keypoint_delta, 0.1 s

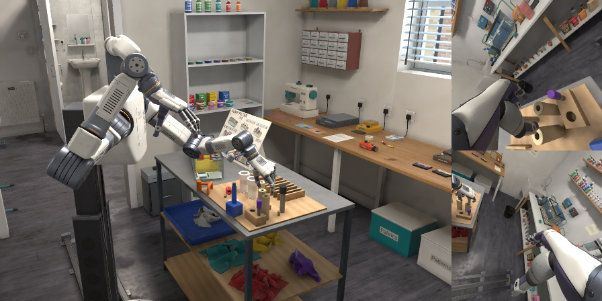R -150 344 1160, 0 100 0, 100 0 0, 96, tips 15 -12 123, 21 106 124, 4 106 125, -13 107 122, -28 104 102. L 164 712 1584, 17 97 19, -71 -1 71, 36, tips 15 -11 124, 15 -82 126, 6 -43 74, -10 -40 66, -21 -39 60. Base. Camera 869, 0 33 95, 100 1 0

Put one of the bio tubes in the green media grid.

R499500500 L501511496502500499501500498t500500500i500499500m500500500r500500500l500500500
